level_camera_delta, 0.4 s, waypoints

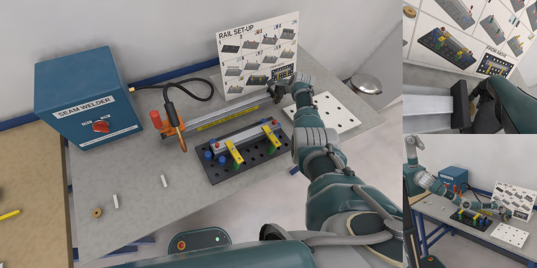R 363 686 611, 1 100 -1, 11 0 99, 25, tips 15 19 125, 15 74 125, 6 43 74, -10 40 66, -21 39 59. Base. Head -9 59. Camera 701, 0 86 51, 100 0 0

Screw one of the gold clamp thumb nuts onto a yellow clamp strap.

R499499501500500500492t500506500i500495501m500500500r500500500l500500500 B500500500
